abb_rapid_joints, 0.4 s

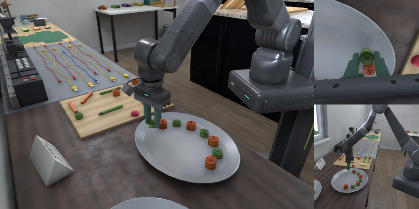R joints -27 53 83 -1 44 -12, 561 183 57, 0 -1 -100, 64 -77 1, 29. Torso joints 452. Camera 631 793 461, -12 -87 -49, -99 15 -2
MoveAbsJ [-27.2,52.6,83.0,-0.6,44.2,-12.3], vmax, fine, tool0;
g_MoveTo 28.6;
Set_torso [451.7];

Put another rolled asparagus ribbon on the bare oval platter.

MoveAbsJ [-27.5,56.1,83.2,-0.4,40.6,-12.2], vmax, fine, tool0;
g_MoveTo 26.8;
